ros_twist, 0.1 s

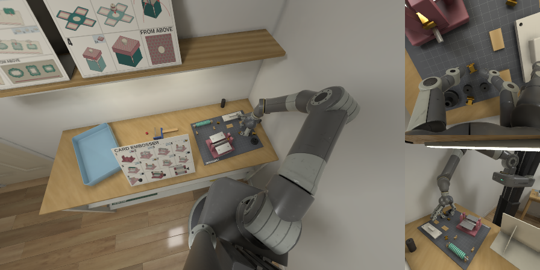R 628 99 61, -7 23 -97, 95 30 0, 30, tips 0 -28 176, 30 124 157, 0 25 178, -30 124 157. Base. Head 20 61. Camera 2 180 977, 46 17 -87, 35 -94 0

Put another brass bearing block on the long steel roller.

twist: {linear: {x: -0.005, y: -0.002, z: 0.010}, angular: {x: -0.16, y: 0.00, z: -1.62}}
gripper: {position: 0.030}
thumb: {thumb_x: 0.000, thumb_y: 0.000, thumb_z: 0.000}
index: {index_x: 0.000, index_y: 0.000, index_z: 0.000}
middle: {middle_x: 0.000, middle_y: 0.000, middle_z: 0.000}
ring: {ring_x: 0.000, ring_y: 0.000, ring_z: 0.000}
cmd_vel: {linear: {x: 0.000, y: 0.000}, angular: {z: 0.00}}
head: {pan: 0.00, tilt: 0.00}
